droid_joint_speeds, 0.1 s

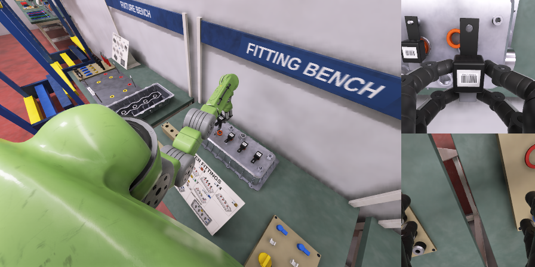R joints 78 -52 92 70 124 143 -19, 147 -493 168, 0 0 -100, 42 91 0, 126, tips 18 -74 147, 18 74 147, -18 74 147, -18 -74 147. L joints 11 35 51 11 40 -118 -68, 646 303 179, 0 0 -100, 13 99 0, 27, tips 18 22 146, 18 -22 145, -18 -16 144, -18 16 144. Torso joints 841. Base. Head 38 53. Camera 92 46 806, 47 37 -80, 61 -79 0

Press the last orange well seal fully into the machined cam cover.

[0.00, 0.00, 0.00, 0.00, 0.00, 0.00, 0.00, 0.00, 0.000, 0.000, 0.000, 0.000, 0.000, 0.000, 0.000, 0.000, 0.000, 0.000, 0.000, 0.000, -0.01, 0.00, -0.15, 0.05, -0.09, 0.16, -0.08, 0.90, 0.000, 0.000, 0.000, 0.000, 0.000, 0.000, 0.000, 0.000, 0.000, 0.000, 0.000, 0.000, 0.000, 0.000, 0.000, 0.00, 0.00, 0.00]
